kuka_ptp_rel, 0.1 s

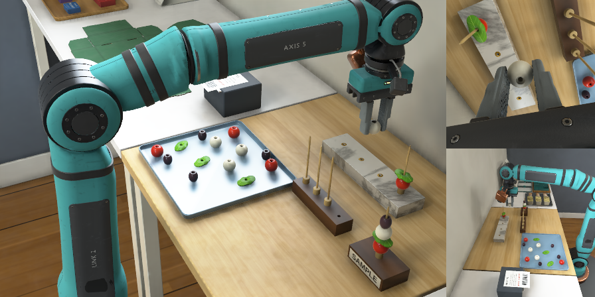R joints 8 -3 90 0 93 -91, 620 -78 185, 0 0 -100, -99 12 0, 27. Camera -93 -864 834, 37 74 -57, 90 -44 0

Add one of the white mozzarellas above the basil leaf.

PTP_REL {A1 0.70, A2 1.31, A3 -1.19, A4 0.12, A5 -0.18, A6 -2.19}
GRIP(25.3)
